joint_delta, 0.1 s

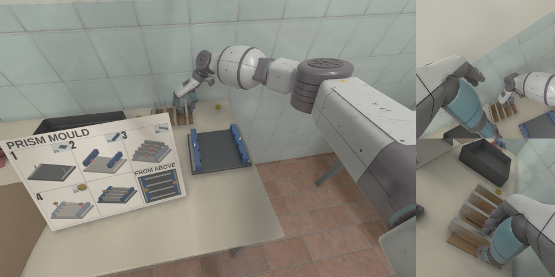R joints 107 23 -95 56 122 -60 -66, 879 -39 40, -1 0 -100, 5 100 0, 25, tips 21 35 153, 30 81 154, 6 80 154. L joints 130 16 -59 96 69 -115 69, 664 -72 589, 0 0 -100, -100 0 0, 119, tips 22 14 152, 30 -130 154, 6 -130 154. Torso joints 459. Base. Head -11 49. Camera 203 -15 575, 65 -13 -75, -20 -98 0

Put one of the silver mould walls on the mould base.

R500500500500500500500494t500503500i500497500m500496500 B500500500 E500500
